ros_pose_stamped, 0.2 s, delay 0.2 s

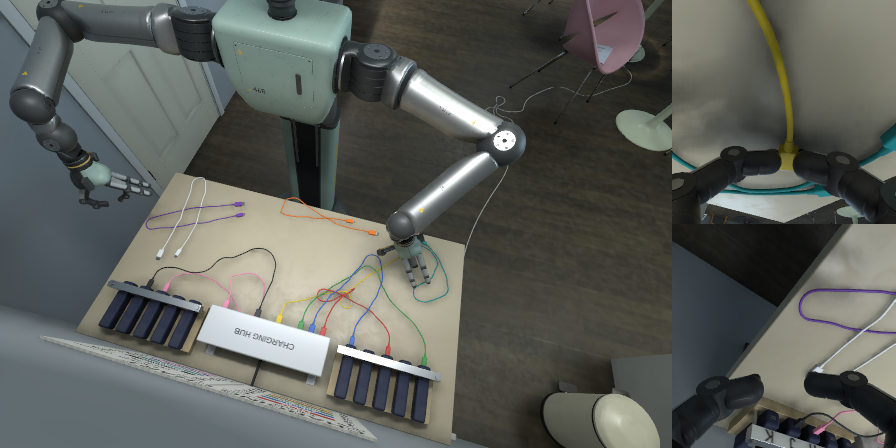R 466 -435 139, 19 16 -97, -65 76 0, 26, tips 0 -23 129, 23 101 130, 0 21 130, -23 103 129. L 315 494 8, -11 38 -92, -91 -42 -6, 7, tips 0 15 129, 23 -103 129, 0 -9 130, -23 -102 129. Base. Camera 768 305 966, -46 -8 -89, -26 96 5
right_pose: {position: {x: 0.4658, y: -0.4347, z: 0.1388}, orientation: {x: -0.344, y: 0.931, z: 0.043, w: 0.117}}
right_gripper: {position: 0.0257}
right_thumb: {thumb_x: 0.0000, thumb_y: -0.0225, thumb_z: 0.1289}
right_index: {index_x: 0.0230, index_y: 0.1013, index_z: 0.1304}
right_middle: {middle_x: 0.0000, middle_y: 0.0208, middle_z: 0.1303}
right_ring: {ring_x: -0.0230, ring_y: 0.1031, ring_z: 0.1287}
left_pose: {position: {x: 0.3155, y: 0.4943, z: 0.0077}, orientation: {x: -0.828, y: 0.524, z: 0.150, w: 0.132}}
left_gripper: {position: 0.0068}
left_thumb: {thumb_x: 0.0000, thumb_y: 0.0151, thumb_z: 0.1294}
left_index: {index_x: 0.0230, index_y: -0.1031, index_z: 0.1287}
left_middle: {middle_x: 0.0000, middle_y: -0.0094, middle_z: 0.1301}
left_ring: {ring_x: -0.0230, ring_y: -0.1023, ring_z: 0.1286}
base: {forward: 0.0000, left: 0.0000, turn_left: 0.000}

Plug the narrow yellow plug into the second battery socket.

right_pose: {position: {x: 0.4656, y: -0.4346, z: 0.1388}, orientation: {x: -0.344, y: 0.931, z: 0.043, w: 0.117}}
right_gripper: {position: 0.0253}
right_thumb: {thumb_x: 0.0000, thumb_y: -0.0227, thumb_z: 0.1292}
right_index: {index_x: 0.0230, index_y: 0.1029, index_z: 0.1297}
right_middle: {middle_x: 0.0000, middle_y: 0.0211, middle_z: 0.1305}
right_ring: {ring_x: -0.0230, ring_y: 0.1031, ring_z: 0.1291}
left_pose: {position: {x: 0.3300, y: 0.4954, z: 0.0266}, orientation: {x: -0.783, y: 0.589, z: 0.138, w: 0.145}}
left_gripper: {position: 0.0000}
left_thumb: {thumb_x: 0.0000, thumb_y: -0.0026, thumb_z: 0.1167}
left_index: {index_x: 0.0230, index_y: -0.1013, index_z: 0.1301}
left_middle: {middle_x: 0.0000, middle_y: 0.0163, middle_z: 0.1103}
left_ring: {ring_x: -0.0230, ring_y: -0.1028, ring_z: 0.1280}
base: {forward: 0.0001, left: 0.0000, turn_left: 0.000}
